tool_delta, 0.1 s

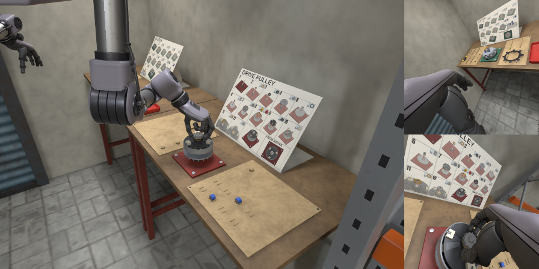R -12 477 830, -1 100 -1, 100 1 -3, 39, tips 15 20 124, 23 74 125, 5 73 125, -11 40 66, -27 38 59. L -776 334 1184, 0 100 0, -6 0 -100, 96, tips 15 12 123, 26 -105 124, 5 -106 125, -16 -106 122, -40 -102 103. Base. Camera 594, 0 50 87, 100 0 0

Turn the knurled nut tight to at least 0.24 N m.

R499499499500501441499t500500500i500499500m500500500r500500500l500500500 L500500500 B500500500
